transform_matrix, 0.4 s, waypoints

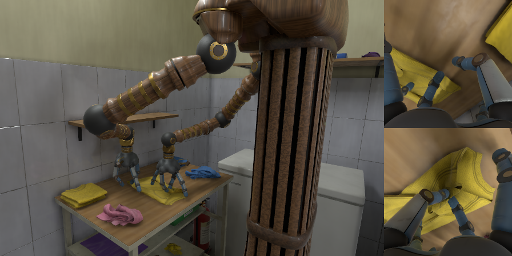R 496 -5 37, 0 0 -100, -3 100 0, 1, tips 0 -10 180, 119 0 175, 0 11 179, -119 0 176. L 677 133 71, 3 0 -100, 26 97 1, 32, tips 0 26 179, 146 0 158, 0 -26 179, -146 0 157. Base. Camera -284 890 592, 57 -81 -17, -82 -58 3
right matrix: -0.999 -0.032 0.003 0.496 -0.032 0.999 -0.004 -0.005 -0.003 -0.004 -1.000 0.037; gripper: 0.001; thumb: 0.000 -0.010 0.180; index: 0.119 0.000 0.175; middle: 0.000 0.011 0.179; ring: -0.119 0.000 0.176
left matrix: -0.965 0.259 0.035 0.677 0.259 0.966 -0.004 0.133 -0.035 0.006 -0.999 0.071; gripper: 0.032; thumb: 0.000 0.026 0.179; index: 0.146 0.000 0.158; middle: 0.000 -0.026 0.179; ring: -0.146 0.000 0.157
base: 0.000 0.000 0.000

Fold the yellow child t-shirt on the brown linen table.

right matrix: -0.999 -0.032 0.003 0.496 -0.032 0.999 -0.004 -0.006 -0.003 -0.004 -1.000 0.036; gripper: 0.030; thumb: 0.000 -0.025 0.179; index: 0.145 0.000 0.159; middle: 0.000 0.024 0.178; ring: -0.145 0.000 0.158
left matrix: -0.965 0.259 0.035 0.677 0.259 0.966 -0.003 0.133 -0.035 0.006 -0.999 0.071; index: 0.145 0.000 0.157; ring: -0.146 0.000 0.158
